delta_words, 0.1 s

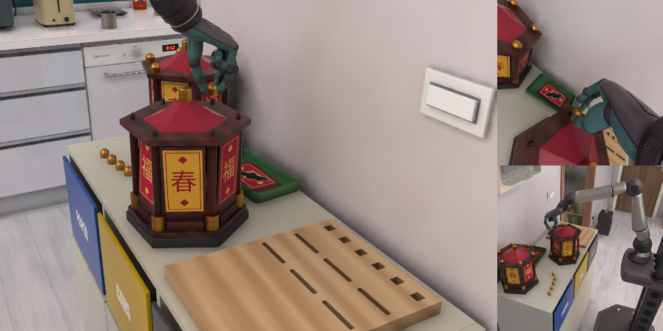R -64 309 1021, 0 100 0, 83 0 56, 13, tips 16 32 124, 24 60 125, 6 60 126, -10 42 56, -22 42 51. Base. Camera 1450, 1 42 91, 100 -2 0

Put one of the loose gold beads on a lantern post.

R right 1 down 7 away 1 close 13t500510497i499497499m500493497r500499500l501499501 B500500500
